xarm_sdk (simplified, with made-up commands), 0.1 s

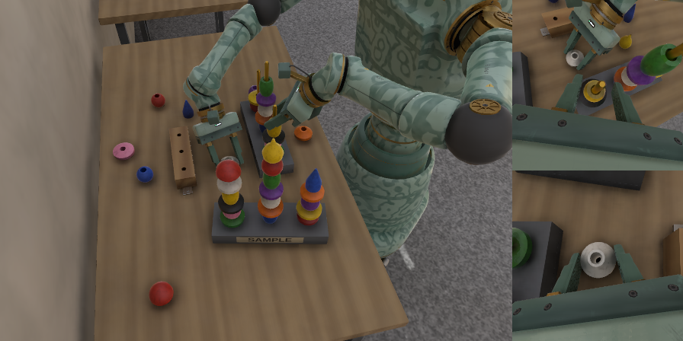R 597 71 22, -9 64 -76, 99 12 -1, 49. L 485 91 166, 47 -43 -77, -68 -74 0, 45. Base. Camera 768 720 826, -22 -58 -78, -93 36 0
right.set_servo_cartesian([597.0, 70.9, 22.0, -179.0, -40.1, 96.0])
right.set_gripper_position(379)
left.set_servo_cartesian([484.9, 90.7, 165.6, 179.9, -39.9, -42.5])
left.set_gripper_position(347)
base.move(0.0, 0.0, 0.0)

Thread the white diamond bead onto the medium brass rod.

right.set_servo_cartesian([597.3, 70.7, 21.6, -178.9, -40.1, 96.0])
right.set_gripper_position(358)
left.set_servo_cartesian([513.9, 67.2, 192.9, 179.8, -39.9, -41.4])
left.set_gripper_position(463)
base.move(0.0, 0.1, 0.0)
